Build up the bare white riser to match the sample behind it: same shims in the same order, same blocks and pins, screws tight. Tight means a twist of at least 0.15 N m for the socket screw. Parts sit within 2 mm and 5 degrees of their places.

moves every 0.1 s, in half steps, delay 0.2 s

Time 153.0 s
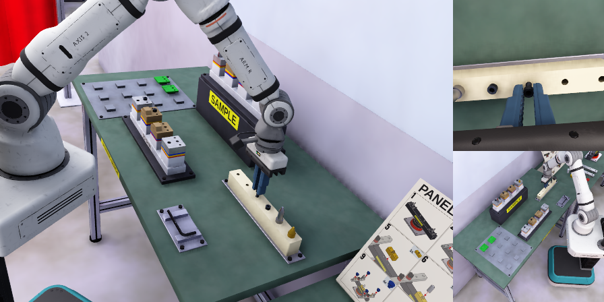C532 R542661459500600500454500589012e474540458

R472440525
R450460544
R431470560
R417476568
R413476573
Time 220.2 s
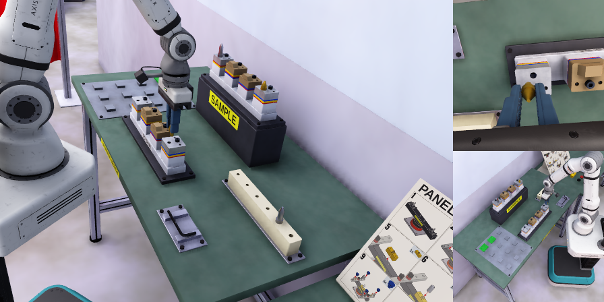C532 R482644492500600500454500589017e427515466

R499508503
R500502500
hold
hold
hold
R497508499
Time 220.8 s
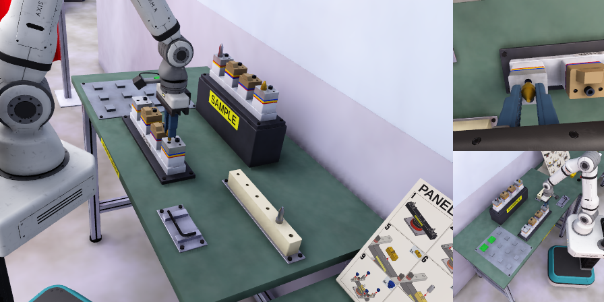C532 R482648493500600500454500589017e430516468

R496516497
R499520498
R500520500
R497516499
R497510499500500500510
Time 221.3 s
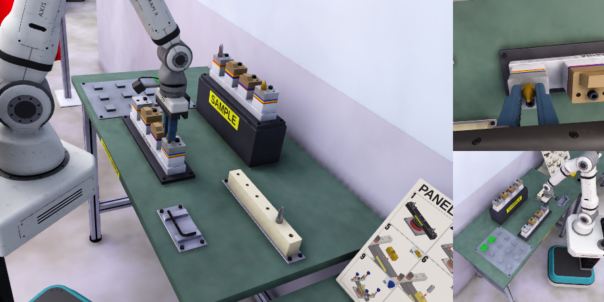C532 R481651493500600500454500589017e432517469

R497506499498500501507
hold
R501500502500500500500
hold
hold
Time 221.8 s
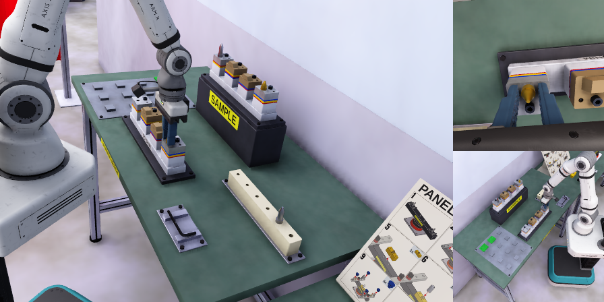C532 R481653493500600500454500589024e435518470

R500482500
R502464499
R503446496
R509438491
R525452479
R546476467500500500503
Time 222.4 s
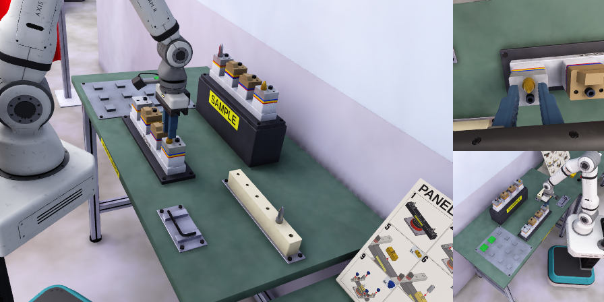C532 R481646493500600500454500589024e429515467

R569498449
R587510436
R595514430
R596516427
R596516427
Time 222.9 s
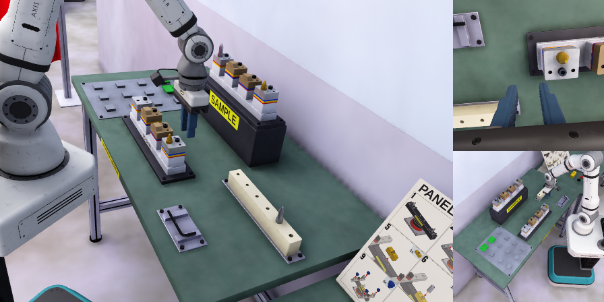C532 R496641482500600501454500589027e433516463

R596516427
R596516427
R596516427
R596516427
R596516427
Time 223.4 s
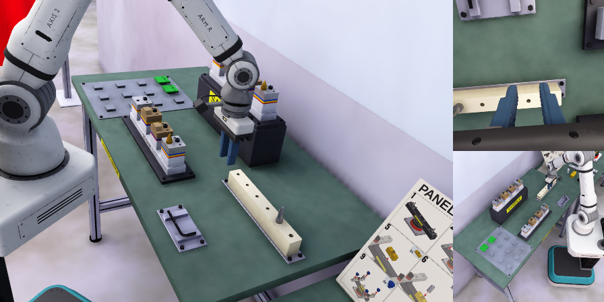C532 R522645461500600501454499589027e453524458

R593516431
R587518436
R567522450
R544522468
R524516484
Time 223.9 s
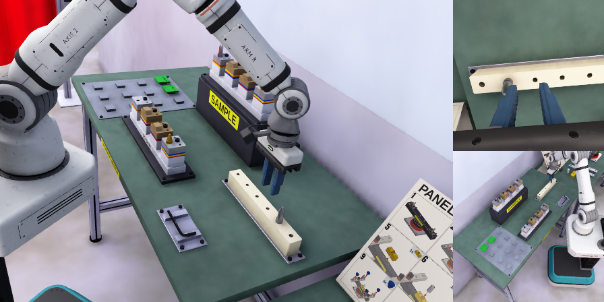C532 R547649442500600500454500589027e471537450

R510512493
hold
R500502500500500500500
hold
hold
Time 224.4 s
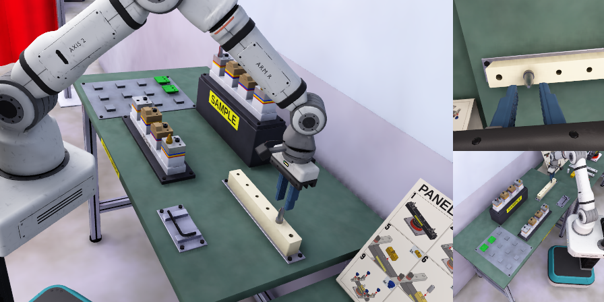C532 R553653437500600500454500589027e477543447

hold
R500512500
R500526500
R500540500
R500548500
R498544501
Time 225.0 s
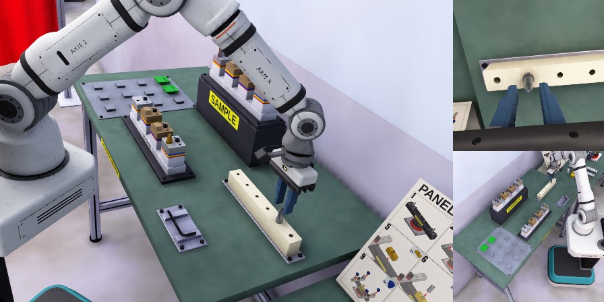C532 R553657437500600500454500589027e478544447

R500530500
R500518500
R500512500500500500473
hold
hold
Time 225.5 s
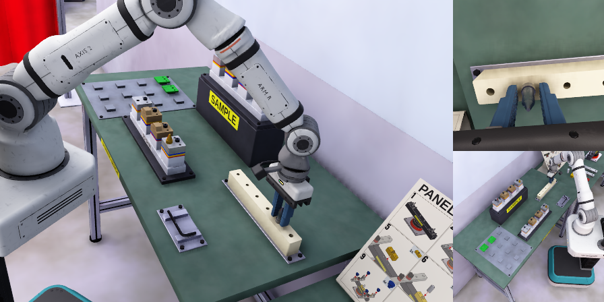C532 R553666437500600500454500589027e482548447

hold
R500496500
R500480500
R498462501
R490448511
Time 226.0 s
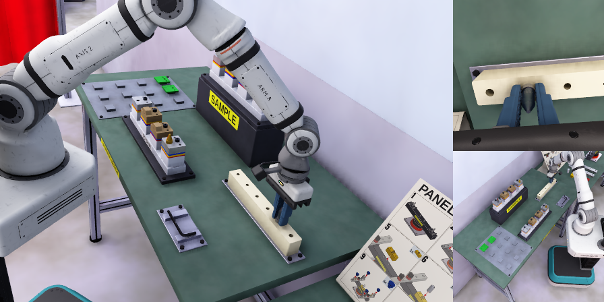C532 R553666437500600500454500589017e482549447

R478446524
R456460548
R436476570
R423484585
R417486591
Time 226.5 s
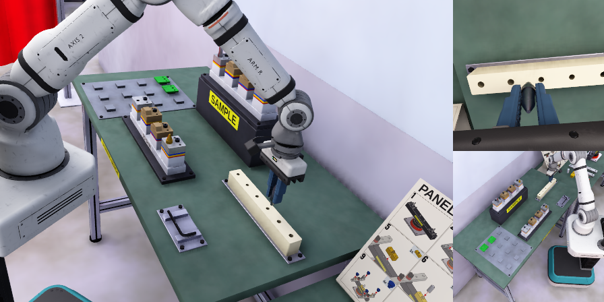C532 R546654445500600500454500589017e474540450

R415486592
R416486593
R414486594
R414486594
R414486594
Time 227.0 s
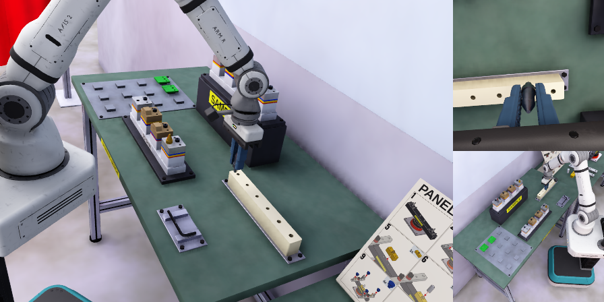C532 R524650470500600500454500589017e459528461

R416486593
R416486593
R414486594
R414486594
R417488595
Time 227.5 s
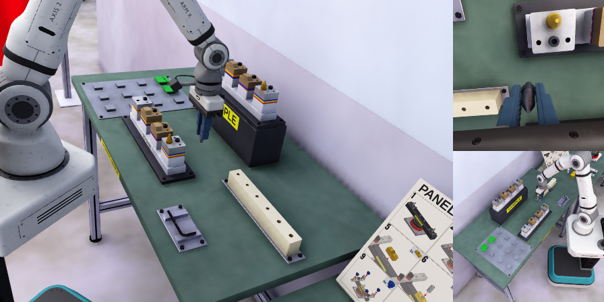C532 R501647496500600500454500589017e444521471

R417488595
R414486594
R414486594
R415486596
R418486597
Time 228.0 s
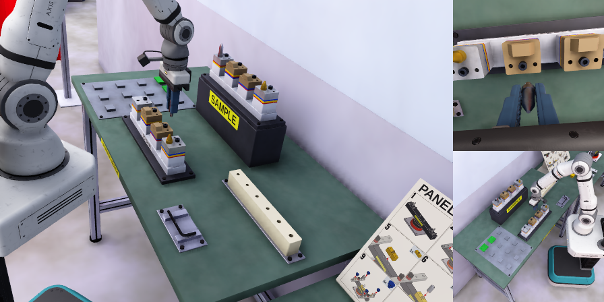C532 R478643522500600500454500589017e431518478

R417488595
R422500588
R432512577
R453528556
R473538533500500500500
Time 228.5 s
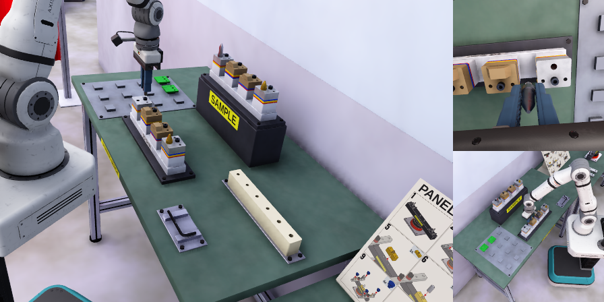C532 R456642547500600500454500589017e423519487

R490532516
R498518505
R500506500
hold
R500500500
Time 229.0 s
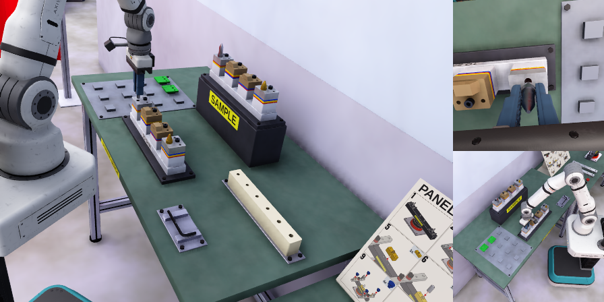C532 R451649553500600500454500589017e423522496

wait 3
R497506499
R495514498
R497520499
R500520500
R497518499
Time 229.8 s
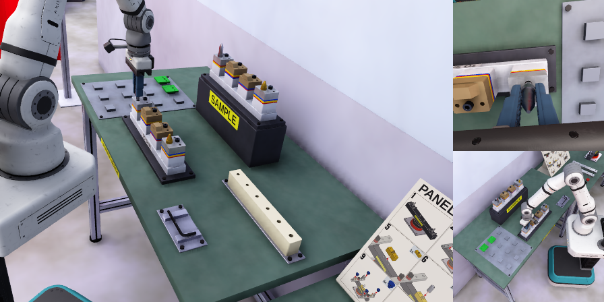C532 R450651553500600500454500589017e424523497

R497512499500500500510
R497506499501500502507
hold
R500500500500500500500
hold
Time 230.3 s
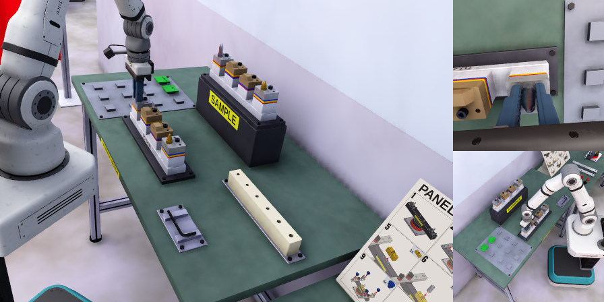C532 R450654553500600500454500589022e425524499

hold
R500480500
R500458500
R499428498
R494408496
